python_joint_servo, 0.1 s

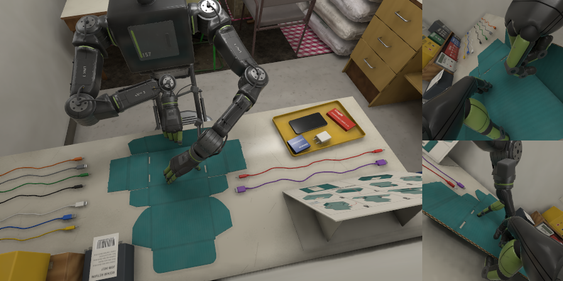R joints 75 11 -100 121 21 -106 106, 408 27 42, 27 -2 -96, 96 -1 27, 23, tips 16 18 107, 17 69 107, 6 43 74, -10 40 66, -21 39 59. L joints 69 24 -74 72 97 -62 -49, 532 22 15, 3 -3 -100, -4 100 -4, 96, tips 15 10 124, 21 -106 124, 4 -104 126, -13 -107 122, -28 -104 102. Torso joints 353. Base. Camera 870 105 755, -52 5 -85, 17 98 -5
right.servo_j([1.317, 0.196, -1.754, 2.106, 0.373, -1.848, 1.859])
right.gripper.move(0.023)
right.move_thumb(0.016, 0.018, 0.107)
right.move_index(0.017, 0.069, 0.107)
right.move_middle(0.006, 0.043, 0.074)
right.move_ring(-0.010, 0.040, 0.066)
right.move_little(-0.021, 0.039, 0.059)
left.servo_j([1.208, 0.415, -1.295, 1.262, 1.696, -1.079, -0.863])
left.gripper.move(0.096)
left.move_thumb(0.015, 0.010, 0.124)
left.move_index(0.021, -0.106, 0.124)
left.move_middle(0.004, -0.104, 0.126)
left.move_ring(-0.013, -0.107, 0.122)
left.move_little(-0.028, -0.104, 0.102)
torso.move(0.353)
base.move(0.000, 0.000, 0.000)

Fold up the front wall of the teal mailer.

right.servo_j([1.350, 0.191, -1.799, 2.074, 0.255, -1.844, 1.857])
right.gripper.move(0.019)
right.move_thumb(0.016, 0.022, 0.106)
right.move_index(0.017, 0.066, 0.106)
right.move_middle(0.006, 0.044, 0.074)
right.move_ring(-0.010, 0.041, 0.066)
right.move_little(-0.021, 0.039, 0.060)
left.servo_j([1.183, 0.403, -1.319, 1.237, 1.688, -1.084, -0.875])
left.move_thumb(0.026, 0.014, 0.123)
left.move_middle(0.006, -0.113, 0.125)
